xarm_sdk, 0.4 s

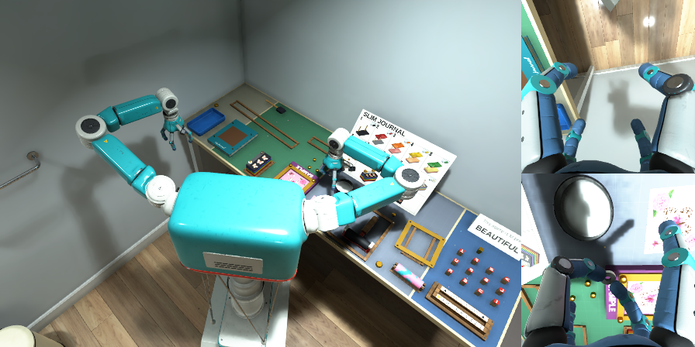R 381 -329 102, 0 -1 -100, -16 99 -1, 12, tips 0 -13 111, 76 0 122, 0 12 111, -75 0 121. L 403 344 208, -1 0 -100, -100 0 1, 93, tips 0 53 123, 53 0 124, 0 -53 123, -54 0 123. Base. Camera -537 -152 1194, 63 9 -77, 13 -99 -1
right.set_servo_cartesian([381.2, -328.6, 101.5, -179.4, 0.2, -171.0])
right.set_gripper_position(78)
right.move_thumb(0.0, -12.8, 110.9)
right.move_index(75.7, 0.0, 121.5)
right.move_middle(0.0, 12.1, 111.5)
right.move_ring(-75.1, 0.0, 121.4)
left.set_servo_cartesian([403.5, 344.0, 207.7, 179.7, 0.1, -90.1])
left.set_gripper_position(627)
left.move_thumb(0.0, 53.3, 123.1)
left.move_index(53.4, 0.0, 123.5)
left.move_middle(0.0, -53.2, 123.3)
left.move_ring(-53.7, 0.0, 123.5)
base.move(0.0, 0.0, 0.0)

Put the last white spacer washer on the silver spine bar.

right.set_servo_cartesian([421.8, -234.7, 100.7, -179.6, 0.5, -168.3])
right.set_gripper_position(0)
right.move_thumb(0.0, -7.0, 107.0)
right.move_index(75.8, 0.0, 121.5)
right.move_middle(0.0, 3.2, 105.9)
right.move_ring(-75.2, 0.0, 121.3)
left.set_servo_cartesian([403.5, 344.1, 207.8, 179.7, 0.1, -90.1])
left.set_gripper_position(626)
left.move_thumb(0.0, 53.8, 123.2)
left.move_index(53.8, 0.0, 123.5)
left.move_middle(0.0, -52.9, 123.3)
